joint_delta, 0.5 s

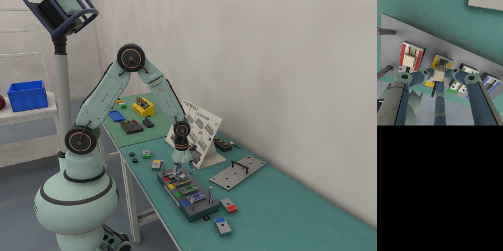R joints 19 24 124 5 26 74, 351 -133 79, -2 0 -100, -14 -99 0, 20, tips 0 -21 146, 14 9 145, -14 8 145. Torso joints 280. Base. Camera -96 -1035 765, 44 81 -39, 88 -48 -2

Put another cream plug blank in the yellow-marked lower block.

R502516494500506589485t500511495i498492497m500494498 B500500500
